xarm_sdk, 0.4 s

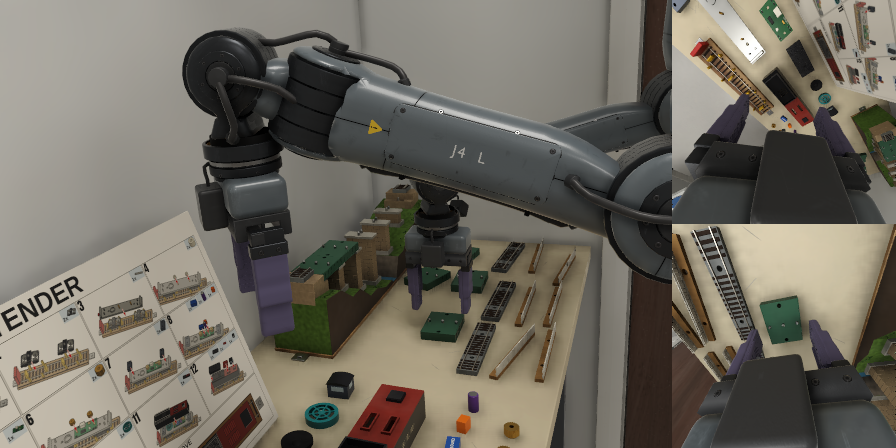R 397 -191 51, 0 -1 -100, 100 -8 0, 69. L 489 262 265, 0 0 -100, 57 -82 0, 94. Base. Camera 237 782 516, 30 -90 -31, -95 -29 -9
right.set_servo_cartesian([396.8, -190.6, 51.2, -180.0, 0.3, 85.1])
right.set_gripper_position(622)
left.set_servo_cartesian([488.8, 261.7, 264.7, -179.9, -0.1, 34.9])
left.set_gripper_position(850)
base.move(0.0, 0.0, 0.0)

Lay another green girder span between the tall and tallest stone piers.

right.set_servo_cartesian([395.7, -190.6, 45.1, -179.9, 0.3, 85.1])
left.set_servo_cartesian([488.8, 261.4, 264.6, -179.9, -0.2, 34.9])
